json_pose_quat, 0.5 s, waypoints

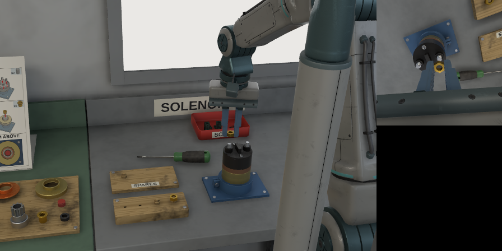R 483 144 169, 0 0 -100, 12 99 0, 16. Base. Camera -546 326 730, 88 -7 -47, -6 -100 3
{"arm": {"position": [0.483, 0.144, 0.169], "rotation": [0.001, -0.061, -0.998, -0.001], "gripper": 0.016}, "base": [0.000, 0.000, 0.000]}

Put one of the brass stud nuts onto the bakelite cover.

{"arm": {"position": [0.483, 0.145, 0.157], "gripper": 0.000}}
